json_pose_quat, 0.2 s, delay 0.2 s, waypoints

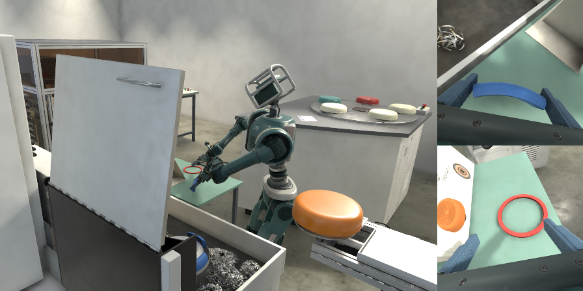R 438 -421 896, 58 -51 -64, -65 -76 1, 110. L 456 -125 867, 66 -10 -74, -15 -99 0, 107. Base. Camera 346 1738 1747, -2 -95 -32, -100 1 3
{"right": {"position": [0.438, -0.421, 0.896], "rotation": [0.151, 0.849, -0.313, 0.399], "gripper": 0.110}, "left": {"position": [0.456, -0.125, 0.867], "rotation": [0.027, 0.931, -0.069, 0.357], "gripper": 0.107}, "base": [0.000, 0.000, 0.000]}

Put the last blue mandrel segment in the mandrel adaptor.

{"right": {"position": [0.437, -0.421, 0.895], "rotation": [0.146, 0.852, -0.306, 0.398]}, "left": {"position": [0.467, -0.066, 0.917], "rotation": [0.026, 0.931, -0.068, 0.357], "gripper": 0.097}}
